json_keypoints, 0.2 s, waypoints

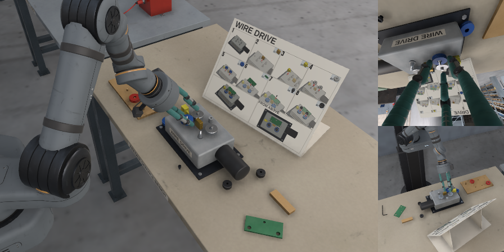R 625 120 101, 60 1 -80, -42 86 -30, 46. Base. Camera 161 -584 877, 39 60 -70, 84 -54 2
{"arm": {"points": [553.0, 118.4, 196.3, 639.0, 91.6, 110.5, 611.7, 147.9, 90.6]}, "base": [0.0, 0.0, 0.000]}

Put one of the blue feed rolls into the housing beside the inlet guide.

{"arm": {"points": [552.9, 118.4, 194.2, 642.1, 85.2, 110.8, 608.6, 154.3, 86.3]}, "base": [0.0, -0.2, 0.000]}
